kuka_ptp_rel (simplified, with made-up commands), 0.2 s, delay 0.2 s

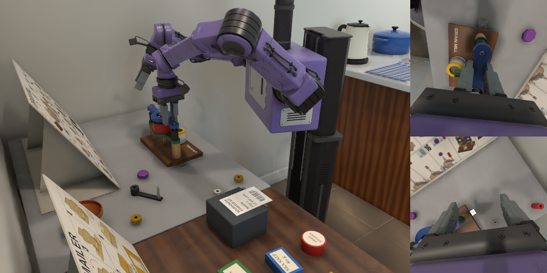R joints 83 49 116 113 -73 -118 -82, 548 -180 215, 50 0 -86, 0 -100 -1, 82. L joints 136 19 52 104 -27 -78 17, 449 49 146, 1 -1 -100, 92 39 0, 24. Torso joints 646. Base. Camera 489 1142 613, -13 -89 -44, -99 16 -2

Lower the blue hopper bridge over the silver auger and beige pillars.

L: PTP_REL {A1 -0.31, A2 -0.16, A3 -0.21, A4 0.06, A5 -0.45, A6 0.54, A7 -0.06}
L: GRIP(0.0)
